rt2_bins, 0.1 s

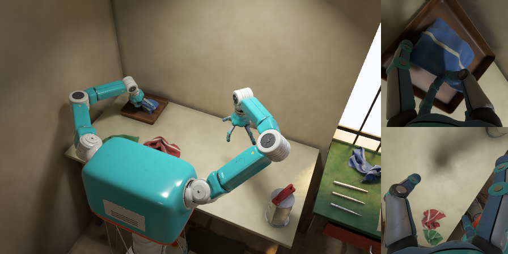R 424 -276 294, 0 -1 -100, -90 43 0, 109, tips 0 -61 124, 96 0 108, 0 61 123, -96 0 109. L 623 380 75, 40 1 -92, 92 3 40, 0, tips 0 3 120, 75 0 122, 0 -10 120, -85 0 117. Base. Camera -684 -557 1460, 64 30 -71, 43 -90 0

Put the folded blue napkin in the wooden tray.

0 128 128 128 128 128 128 33 128 128 128 128 128 128 128 128 128 128 128 128 127 128 126 127 129 128 255 128 128 128 128 128 128 128 128 128 128 128 128 128 128 128
